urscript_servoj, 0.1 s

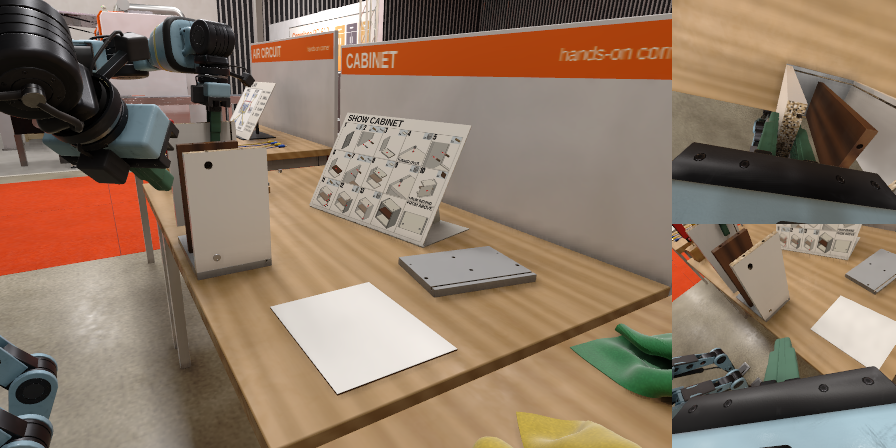R joints 99 113 -83 125 133 -47 -60, 362 -412 1014, 47 60 -64, 79 -62 1, 0. L joints 114 12 -83 77 92 -99 66, 528 25 995, -7 0 -100, 0 -100 0, 16. Torso joints 428. Base. Camera 305 -966 1139, 45 83 -33, 88 -47 1
servoj([1.7361, 1.9708, -1.4405, 2.1733, 2.3181, -0.8287, -1.0404]) # right
rq_move(255) # right
servoj([1.9967, 0.2040, -1.4476, 1.3478, 1.6113, -1.7222, 1.1484]) # left
rq_move(218) # left
set_torso([0.428])
set_base([0.000, 0.000, 0.0000])

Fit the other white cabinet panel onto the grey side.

servoj([1.7362, 1.9716, -1.4409, 2.1740, 2.3183, -0.8285, -1.0408]) # right
servoj([1.9838, 0.2035, -1.4531, 1.3473, 1.6029, -1.7147, 1.1469]) # left
rq_move(253) # left
